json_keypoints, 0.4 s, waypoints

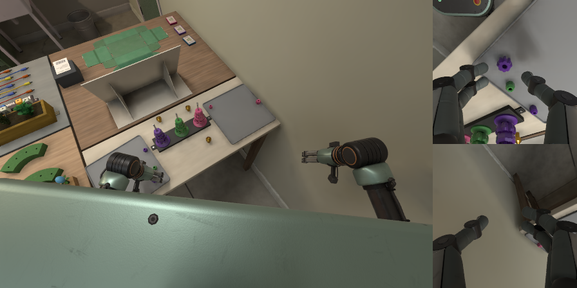R 401 -340 171, 30 0 -95, 0 100 0, 48, tips 0 -33 146, 12 32 146, -12 32 147. L 294 302 60, 12 0 -99, 3 100 0, 47, tips 0 33 146, 12 -31 147, -12 -32 147. Base. Camera 113 6 815, 44 5 -90, 10 -99 0
{"right": {"points": [364.7, -339.8, 285.4, 401.4, -373.8, 171.1, 401.0, -305.9, 171.0], "thumb": [0.0, -33.0, 145.9], "index": [11.5, 32.2, 146.3], "middle": [-11.5, 31.8, 146.5]}, "left": {"points": [279.4, 302.6, 179.1, 294.5, 335.8, 59.9, 292.7, 268.5, 60.0], "thumb": [0.0, 32.9, 146.0], "index": [11.5, -31.5, 146.6], "middle": [-11.5, -31.6, 147.0]}, "base": [0.0, 0.0, 0.000]}

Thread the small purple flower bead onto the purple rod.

{"right": {"points": [364.7, -339.9, 285.4, 401.4, -374.0, 171.1, 401.0, -305.6, 171.1], "thumb": [0.0, -32.6, 146.0], "index": [11.5, 32.3, 146.3], "middle": [-11.5, 31.7, 146.5]}, "left": {"points": [277.7, 302.6, 150.0, 292.7, 327.7, 30.8, 291.3, 276.5, 30.8], "thumb": [0.0, 23.7, 145.3], "index": [11.5, -23.2, 146.6], "middle": [-11.5, -24.0, 146.3]}}
